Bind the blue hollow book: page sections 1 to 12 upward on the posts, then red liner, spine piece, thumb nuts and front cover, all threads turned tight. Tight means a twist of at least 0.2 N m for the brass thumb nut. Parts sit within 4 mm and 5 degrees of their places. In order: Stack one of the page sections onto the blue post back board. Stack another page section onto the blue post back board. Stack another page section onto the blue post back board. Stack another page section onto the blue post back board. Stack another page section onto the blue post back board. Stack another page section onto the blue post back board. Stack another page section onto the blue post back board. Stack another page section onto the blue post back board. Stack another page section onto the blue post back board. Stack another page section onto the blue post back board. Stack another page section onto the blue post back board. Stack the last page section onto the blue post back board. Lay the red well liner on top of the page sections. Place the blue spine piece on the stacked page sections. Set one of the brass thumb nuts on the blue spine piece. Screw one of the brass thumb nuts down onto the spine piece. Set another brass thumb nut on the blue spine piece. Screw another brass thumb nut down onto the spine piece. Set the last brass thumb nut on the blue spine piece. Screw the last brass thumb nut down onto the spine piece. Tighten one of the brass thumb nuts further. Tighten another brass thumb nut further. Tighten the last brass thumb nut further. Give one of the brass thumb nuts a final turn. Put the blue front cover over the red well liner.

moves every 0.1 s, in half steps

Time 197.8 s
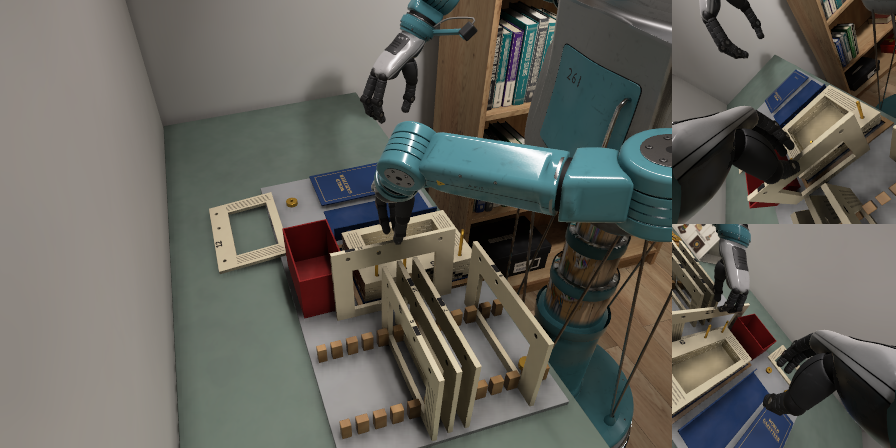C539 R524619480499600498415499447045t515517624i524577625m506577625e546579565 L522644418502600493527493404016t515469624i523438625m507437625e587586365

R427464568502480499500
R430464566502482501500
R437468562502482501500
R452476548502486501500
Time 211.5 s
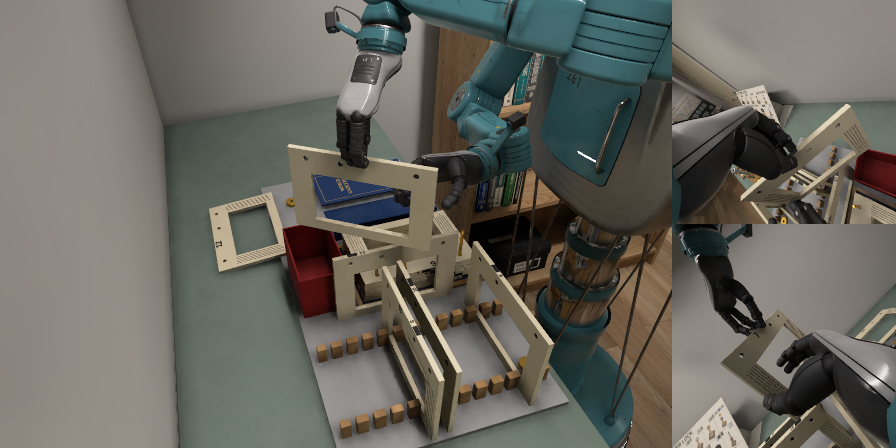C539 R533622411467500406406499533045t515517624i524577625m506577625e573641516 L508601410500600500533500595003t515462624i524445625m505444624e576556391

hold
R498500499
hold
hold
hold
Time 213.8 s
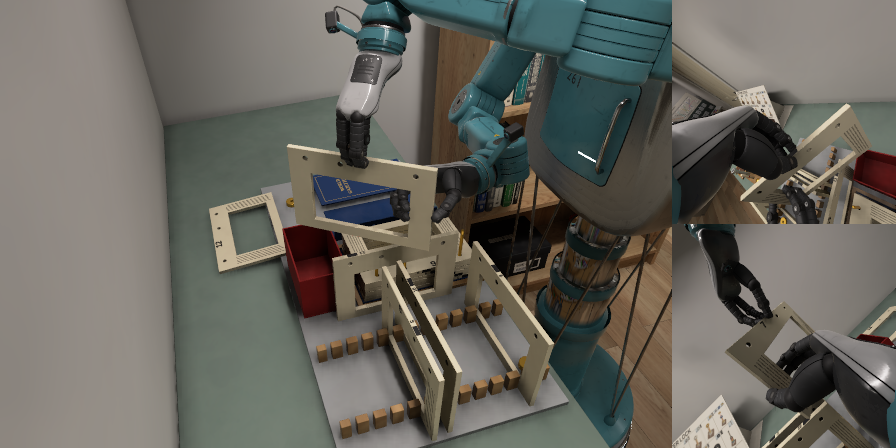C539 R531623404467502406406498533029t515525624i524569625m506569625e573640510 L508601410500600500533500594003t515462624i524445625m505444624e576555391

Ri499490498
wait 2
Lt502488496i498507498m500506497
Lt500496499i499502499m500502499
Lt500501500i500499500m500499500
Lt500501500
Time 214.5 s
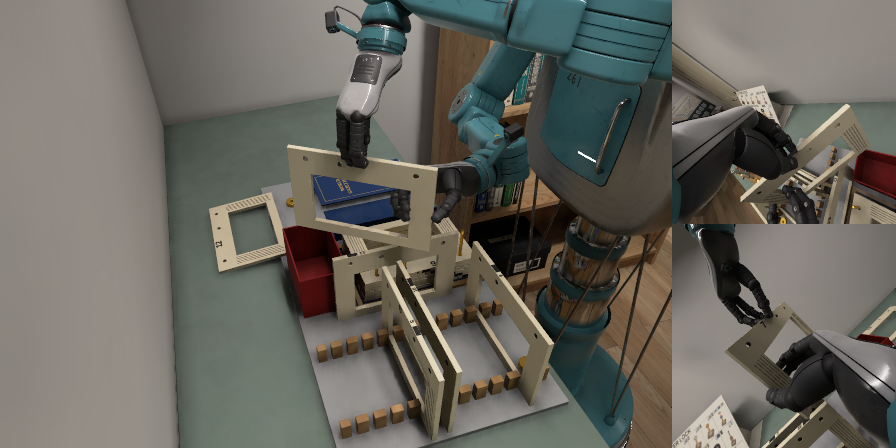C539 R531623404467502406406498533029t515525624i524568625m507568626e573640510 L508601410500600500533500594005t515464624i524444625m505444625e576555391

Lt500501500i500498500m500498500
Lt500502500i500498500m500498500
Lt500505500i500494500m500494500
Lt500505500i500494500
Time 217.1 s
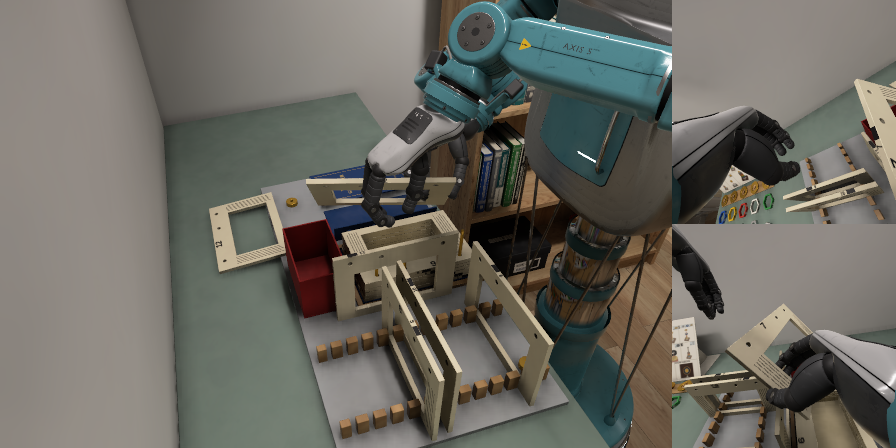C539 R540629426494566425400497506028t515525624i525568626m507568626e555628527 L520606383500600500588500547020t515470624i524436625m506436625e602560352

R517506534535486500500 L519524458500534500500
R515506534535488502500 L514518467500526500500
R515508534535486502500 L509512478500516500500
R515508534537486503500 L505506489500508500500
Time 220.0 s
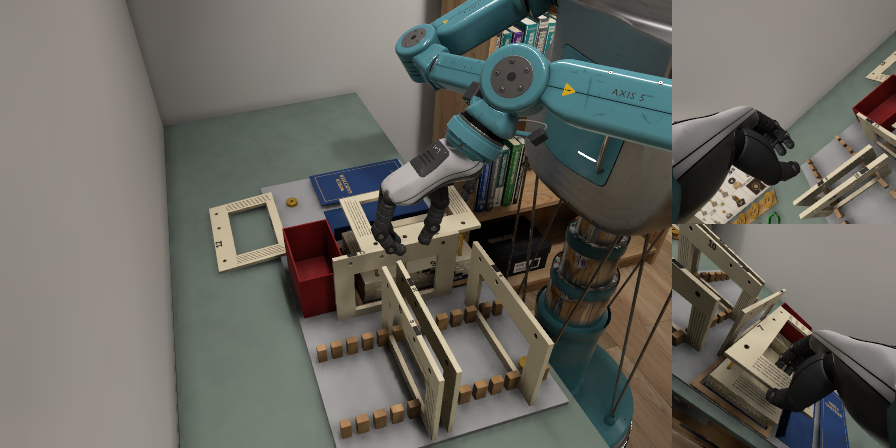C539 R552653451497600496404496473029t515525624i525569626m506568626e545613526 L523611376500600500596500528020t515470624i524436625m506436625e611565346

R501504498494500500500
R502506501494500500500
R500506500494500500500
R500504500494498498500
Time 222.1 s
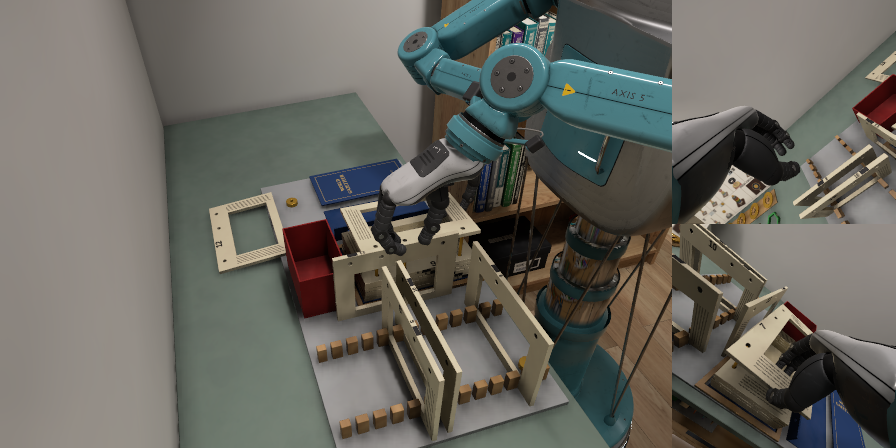C539 R552658451497599489404495473028t515525624i524568625m506568626e547616529 L523611376500600500596500528020t515470624i524436625m506436625e611565346

hold
hold
hold
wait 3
R500508500 L500514500t500499500i500501500
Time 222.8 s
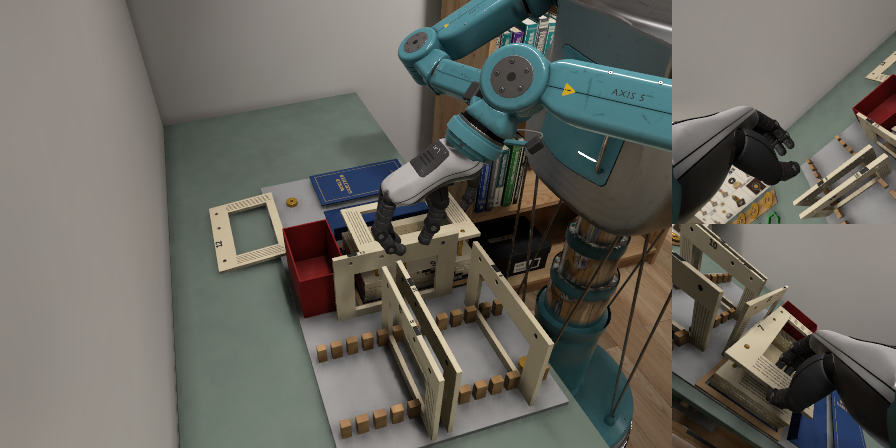C539 R552659451498599489404495473028t515525624i524568625m506568626e547616530 L523611376500600500596501528020t515470624i524436625m506436625e611565346

R500520500499500502500 L500532500t501493498i499504499m500502499
R502536501 L500558500t500498500i499501500m500500501
R500546500t501514497i499493498m500493497e508512507 L500580500t501493498i499503499m500503499e497528497
R500546500t500505499i500498499m500497499e507510504 L500594500t501489496i499505498m500505498e496532499
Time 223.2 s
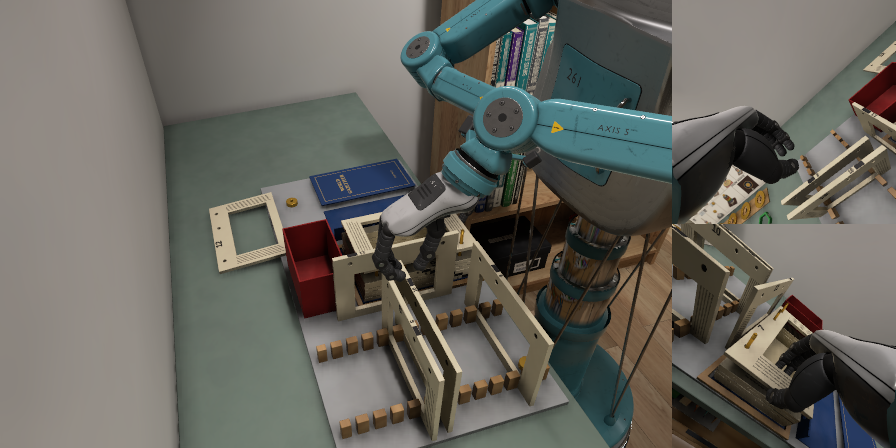C539 R552667451497599489404494473029t515525624i524569625m506568626e548619530 L523625376500600500596500528012t516465623i523439625m506438624e610569345

R500534500t500499500i500501500m500501500 L500594500t500503501i501499500m500501500
R500520500t500499500i500501500m500501500 L500582500i501497501
Rt500498500i500502500m500502500 L500566500
Rt500498500i500502500m500502500 L502548501
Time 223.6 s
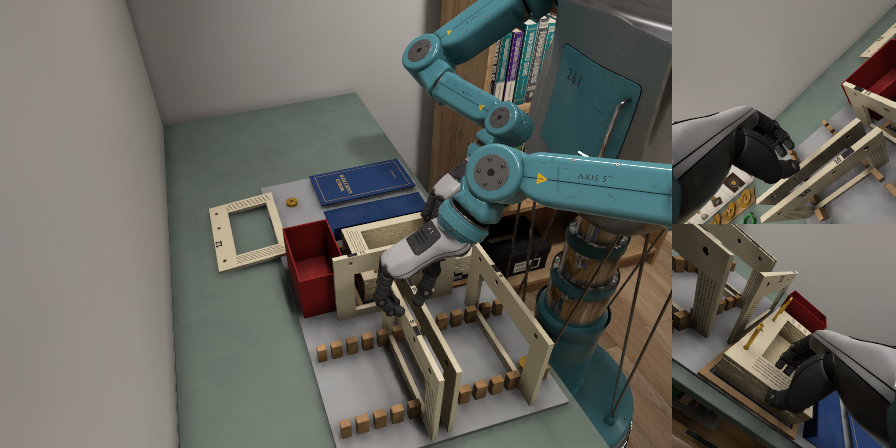C539 R552671451497599489404494473034t515522624i524571625m506571626e549620531 L523641376500600500596500528016t515469624i524438625m506438625e609577346

Rt500495500i500505500m500506500 L502530501
Rt500495500i500506500m500506500 L500514500
hold
R500496500
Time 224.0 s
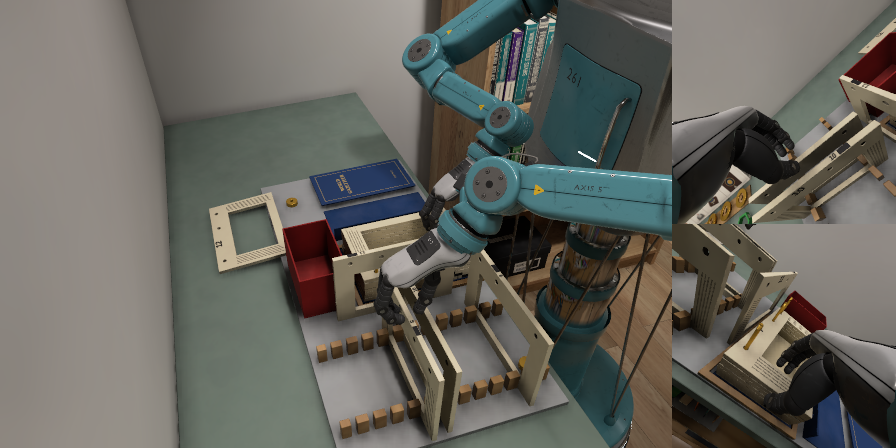C539 R552671451497599489404494473044t515517624i524577625m506577626e549620531 L524644376500600500596500528017t515469624i524437625m506438625e609579346

R500490500
R500472500
R500454500
R500430500e482474490
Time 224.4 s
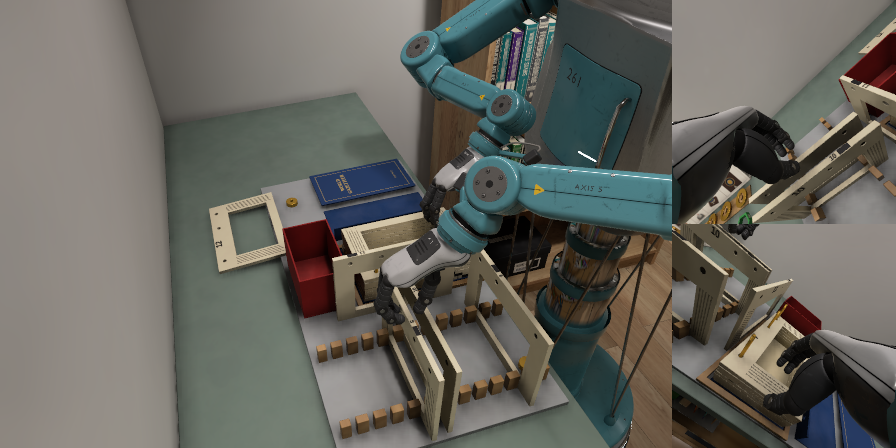C539 R552665451497599489404494473045t515517624i524577625m506577626e548619531 L524644376500600500596500528017t515469624i524437625m506438625e609579346

R500410500e476464484
R501400498e477460480
R500400500e479458479
R494406505500498500500e477450487
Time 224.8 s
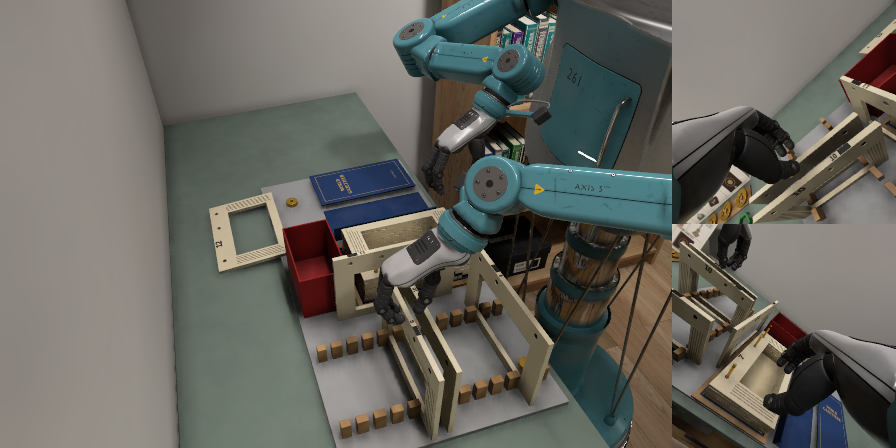C539 R552642451497599488404494473045t515517624i524577625m506577626e544610527 L524644376500600500596500528017t515469624i524437625m506438625e609579346

R488418513502496499500e470432501
R470440531502492499500e471420539
R452458546504488499500e480426578
R440466559504484499500e498446604
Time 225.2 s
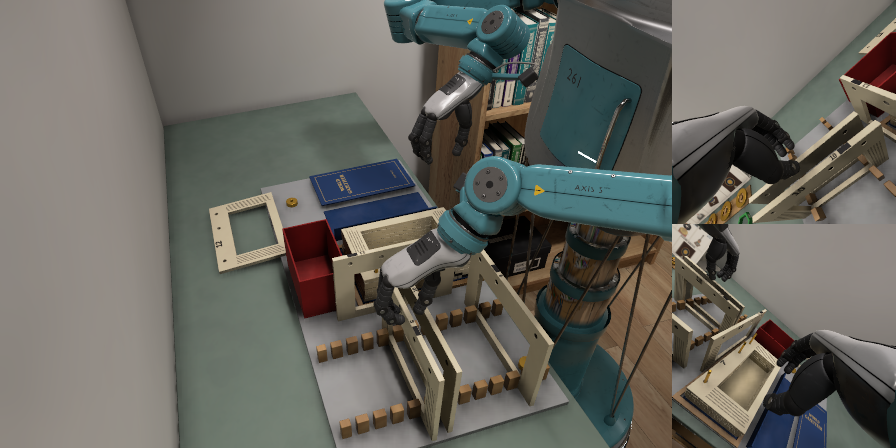C539 R545630459498600491406495466045t515517624i524577625m506577626e538596535 L523644376500600500596500528017t515469624i524437625m506438625e609579346

R432466565504482499500e512456612
R429464568504480499500e524470612
R429464568504480499500e533476604
R429464568504482499500
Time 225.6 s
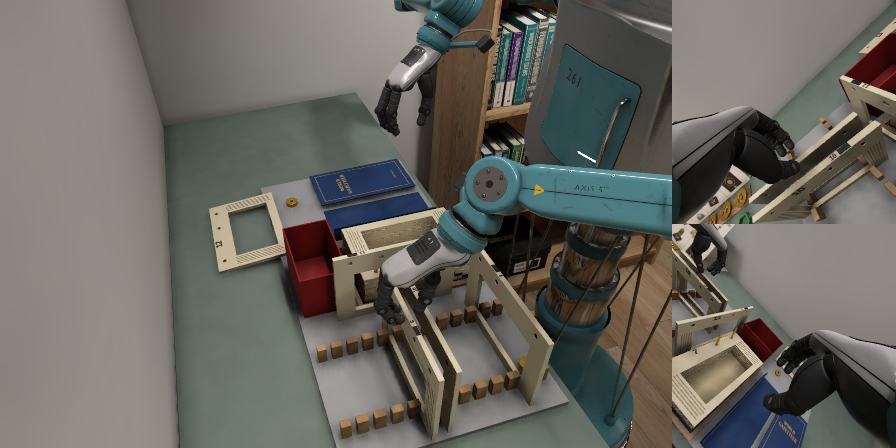C539 R530623473500600494412497453045t515517624i524577625m506577626e543588558 L523644376500600500596500528017t515469624i524437625m506438625e609579346

R431464569506482500500
R432466567506482500500
R432466567506482502500
R432466565504482501500
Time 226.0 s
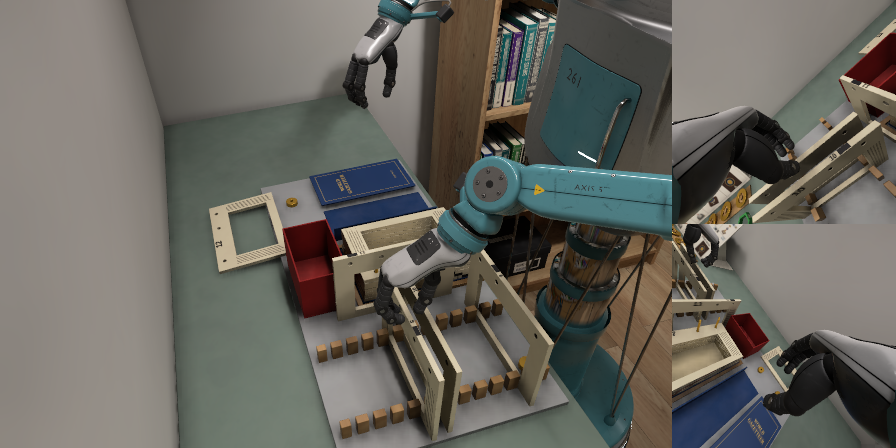C539 R516615488500600498419499441045t515517624i524577625m506577626e550583572 L523644376500600500596500528017t515469624i524437625m506438625e609579346

R440470561504482501500
R455478545504486501500
R470486529504492501500
R486492512
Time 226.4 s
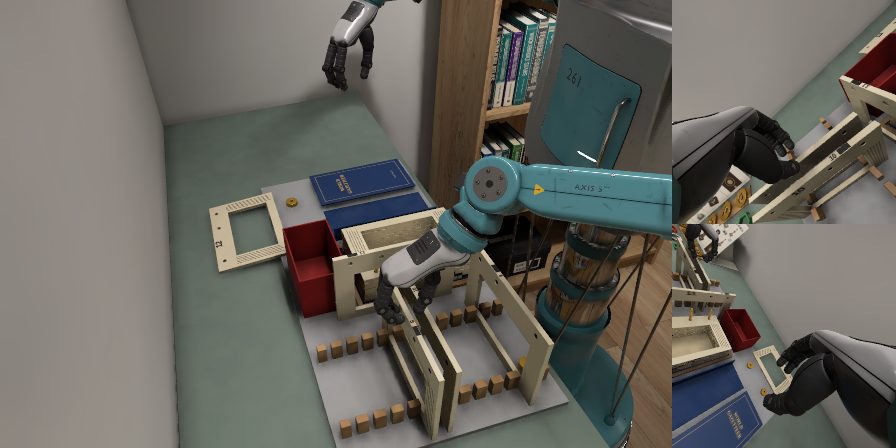C539 R507611496500600500424500435045t515517624i524577625m506577626e554581577 L524644376500600500596500528017t515469624i524437625m506438625e609579346

hold
R500500500500500500500
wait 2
L500506500
L499510502500502500500
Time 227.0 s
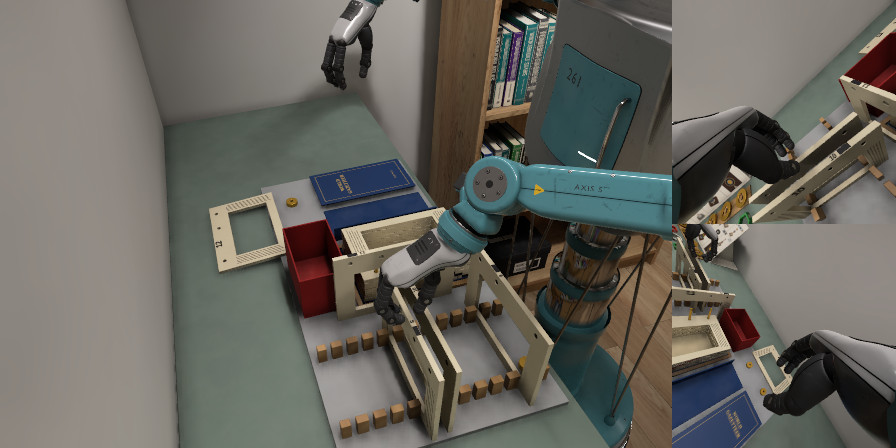C539 R507611497500600500425500434045t515517624i524577625m506577626e554581577 L523644376500600500596500528017t515469624i524437625m506438625e609579346

L498514501
L498516499
L500518500502500499500
L500516500t500497500i500502500m500502500
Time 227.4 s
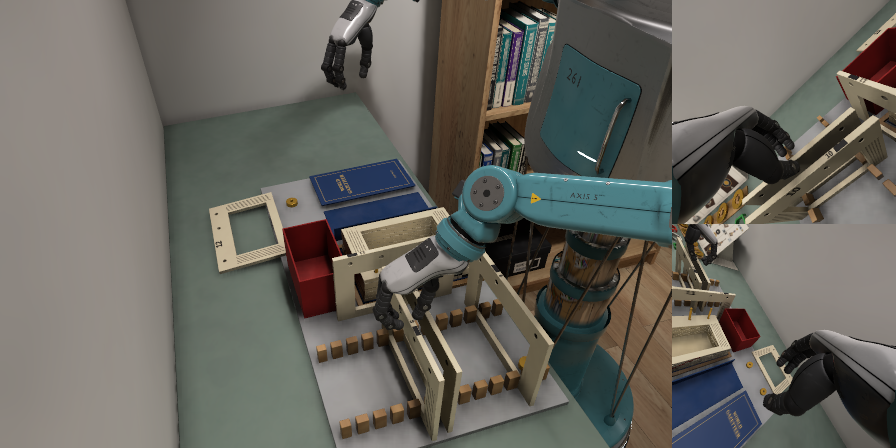C539 R507611497500600500425500434045t515517624i524577625m506577626e554581577 L523647376500600500596500527017t515469624i524437625m506438625e608581346

L500510500500500500500t500495500i500504500m500504500
L502506501t500495500i500504500
L504504501t500495500i500504500m500504500
L506502502t500495500i500505500m500504500
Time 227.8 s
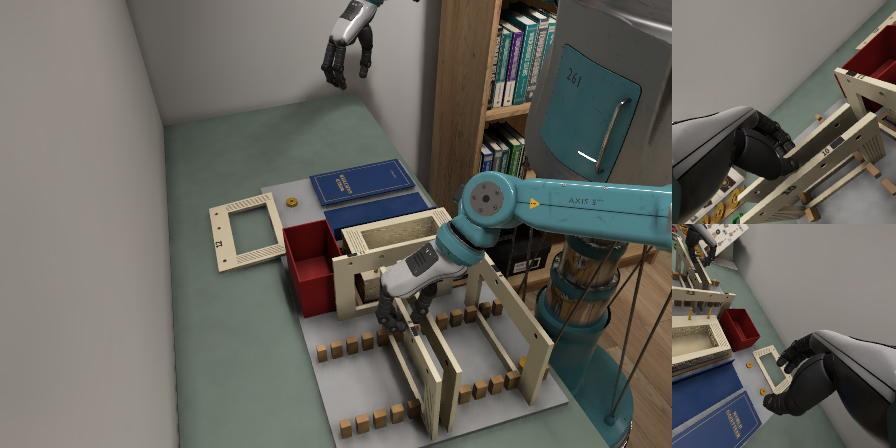C539 R507611497500600500425500434045t515517624i524577625m506577626e554581577 L524649376500600500596500527008t515464625i524442625m506442625e608581346

Lt500495500m500504500
L504500501t500499500i499500500m501500500
Lt501492497i499502499m500502499
Lt501485494i498506497m499505497
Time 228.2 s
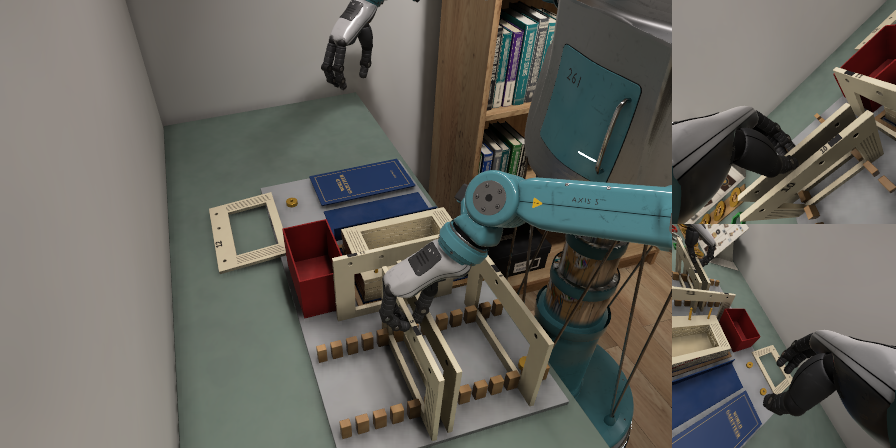C539 R507611497500600500425500434045t515517624i524577625m506577626e554581577 L524649377500600500596500527006t515464625i524443626m507443625e609581346

L500500500t502481493i498509497m499508496
L500494500t502483493e498492501
L500482500i499509497m500509496e501484498
L500466500
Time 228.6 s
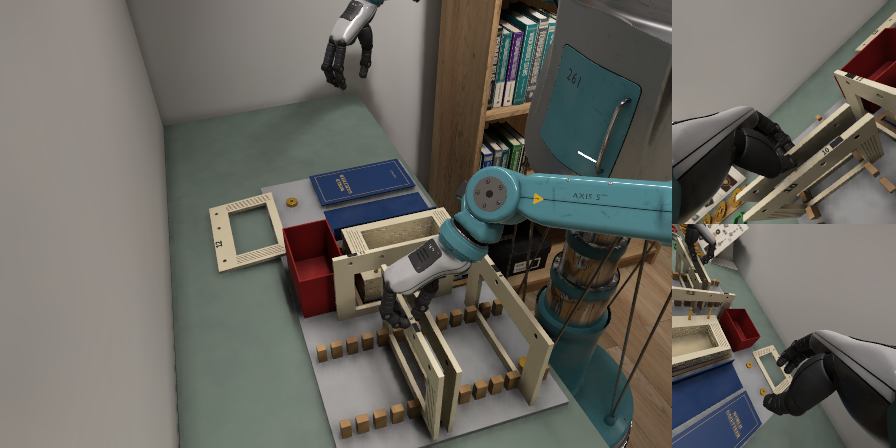C539 R507611497500600500425500434045t515517624i524577625m506577626e554581577 L524647377500600500596500527003t516461624i524443625m507443625e609580346

L500448500m499509496
L498426499
L500414500
L500404500
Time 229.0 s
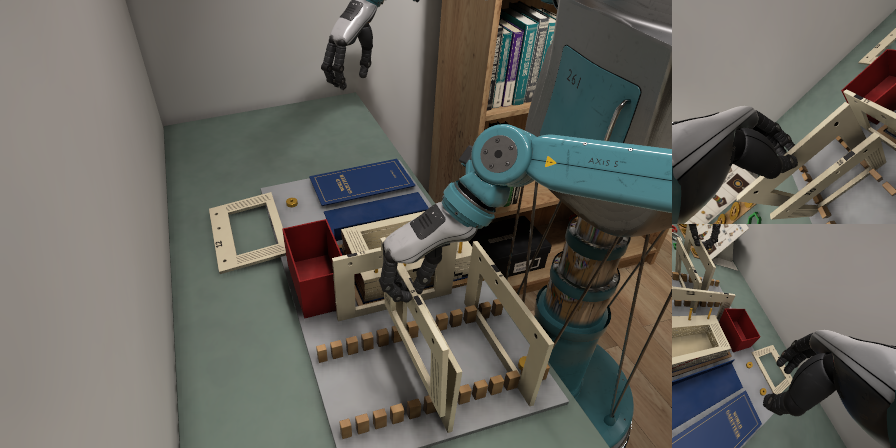C539 R507611497500600500425500434045t515517624i524577625m506577626e554581577 L524631376500600500596500527003t516461624i524444625m506444625e610574345

L500402500e506456500
L500402500e503456503
R502502494495502496500 L499400502e503458505
R506504487490504493500 L499404502500502500500e502456507
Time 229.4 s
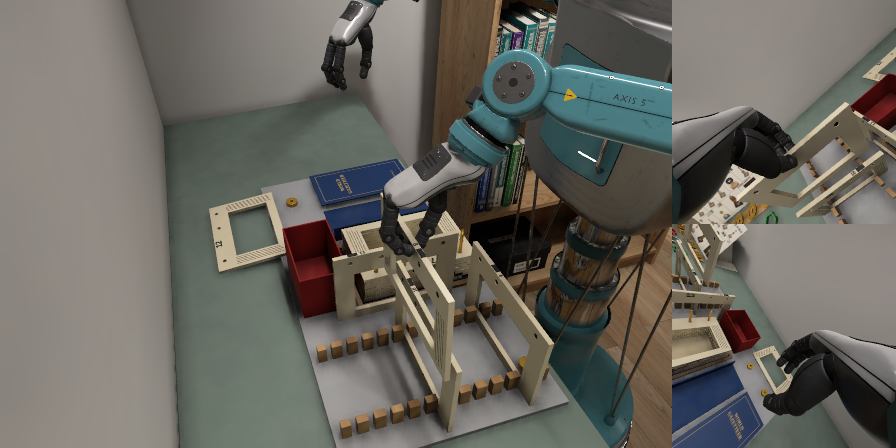C539 R507611496502600498424500435045t515517624i524577625m506577626e554581577 L524610377500600500596500527003t516461624i524444625m506444625e611565345

R511506476483508487500 L498418506500506500500e500468506
R514506467477512480500 L495434511500514500500e496478507
R515508463473514479500 L492462519500524500500e494486506
R518510462471514479500 L492488527500532500500
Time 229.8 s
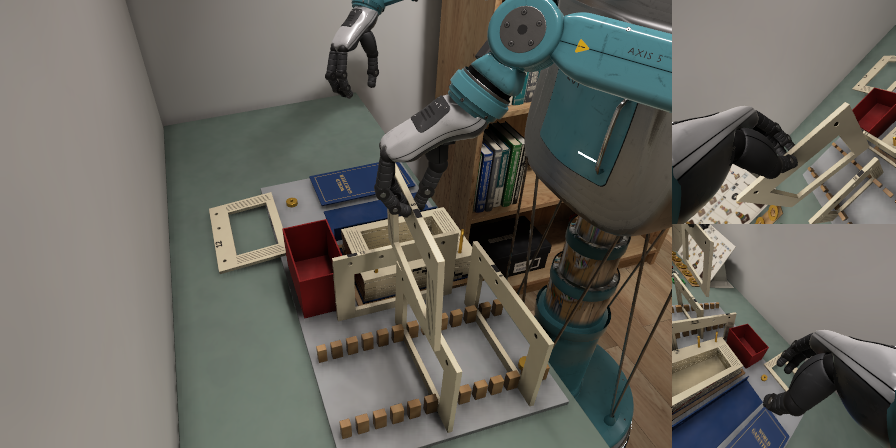C539 R511612488514597480419500442045t515517624i524577625m506577626e554583576 L523598380500600500599500514003t516461624i524444625m506444625e611560347

R518510462471514479500 L491502531500536500500
R518510462470514481500 L488502532500536500500
R518512462470514482500 L488502532500538500500
R518512462468514482500 L490502533500538500500
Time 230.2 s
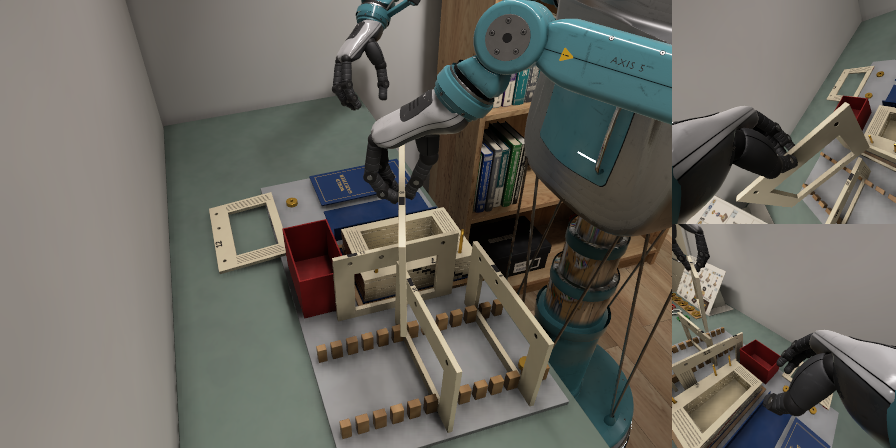C539 R515614479524587458413500451045t515517624i524577625m506577626e554587577 L521599386500600500599500486003t516461624i524444625m506444625e608561348

R520512462468514482500e508516507 L491502531500538500500
R520512462467514484500 L490500533500538500500
R520512462467514486500 L490502533502538501500
R520512462467514486500 L490502533502538501500
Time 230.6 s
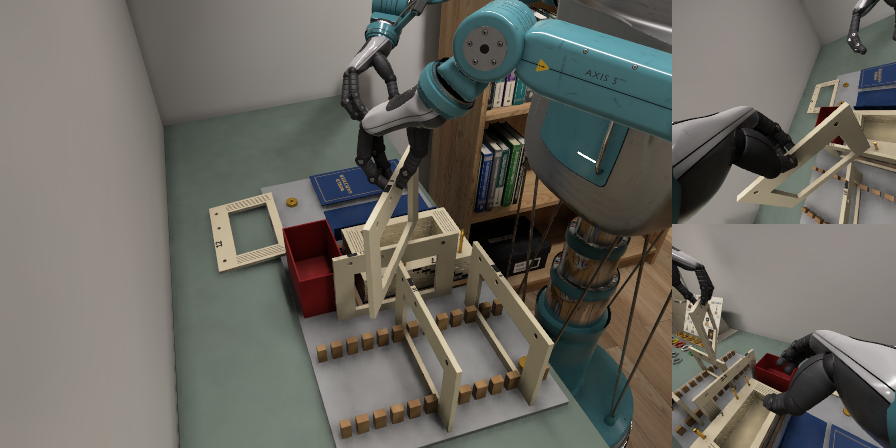C539 R519616470528571435408500460045t515517624i524577625m506577626e556591578 L519599393500600500591500459003t516461624i524444625m506444625e604564350

R520512462467514486500 L490502533500538500500
R520514460466514488500 L490502533500538500500
R520514460466514488500 L490502533500538500500
R522512461466514488500 L489502530500538500500e472504523
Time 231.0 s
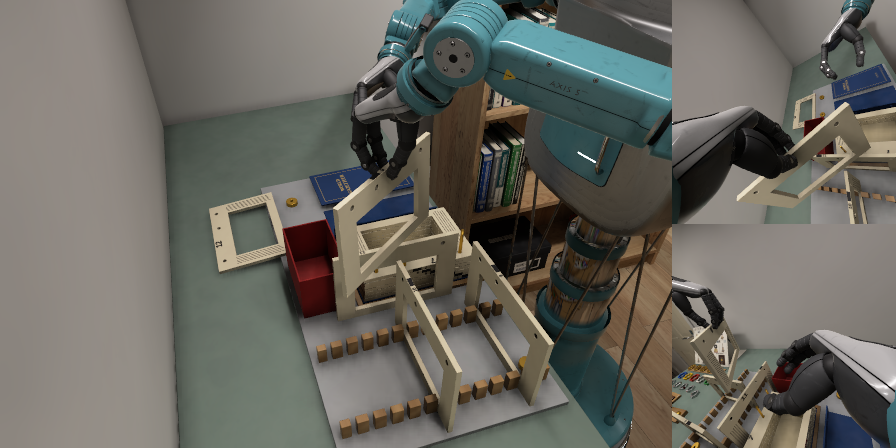C539 R523618461526550418405500470045t515517624i524577625m506577626e558600576 L517600400500600500576500435003t516461624i524444625m506444625e598566354

R522514461466514490500 L489500530500538500500
R523514459465514491500 L490502533500538500500
R521516458465514491500 L490502533500538500500t501484494
R521514458465514491500 L490502533500538500500
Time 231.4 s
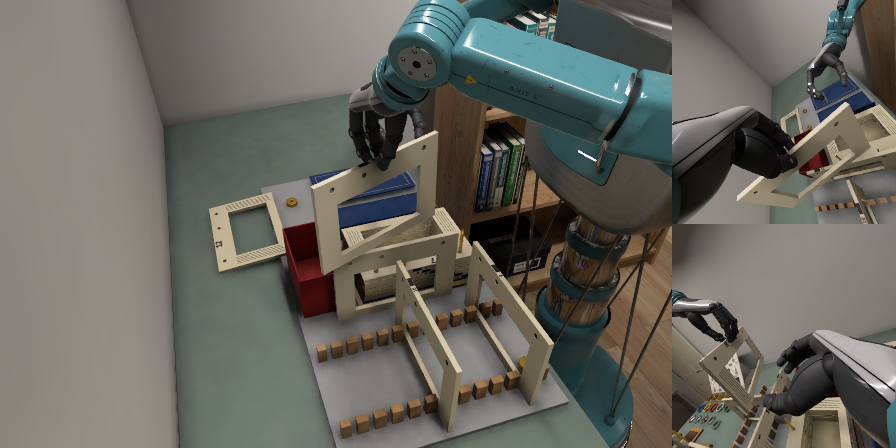C539 R528620451520526406402500479045t515517624i524577625m506577626e565618570 L515600407500600500555500416003t516461624i524444625m506444625e591567360

R522514456464514493500 L490500533500538500500
R522512455466514496500 L490502533500538500500
R519512443472512496500 L490502533499538502500
R517510430480510496500 L491502531499538502500
